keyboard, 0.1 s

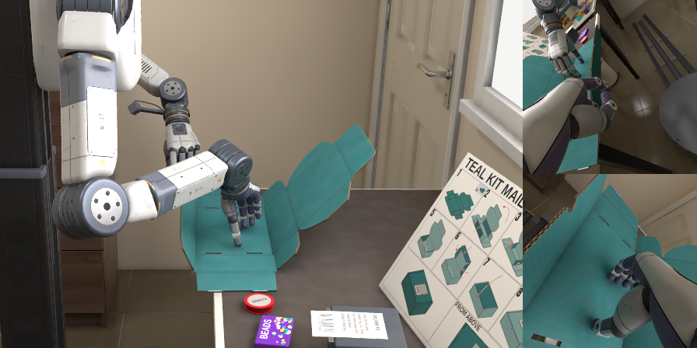R -24 702 1526, 18 98 1, 1 -2 100, 66, tips 15 5 124, 19 85 126, 4 87 125, -13 88 122, -28 90 109. L -181 691 1789, 5 98 -18, -24 18 95, 0, tips 32 -78 94, 29 -110 121, 5 -40 64, -9 -37 59, -22 -37 54. Base. Camera 720, 1 35 94, 100 -3 0

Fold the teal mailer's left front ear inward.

R> x1 L> d10 r4 w5
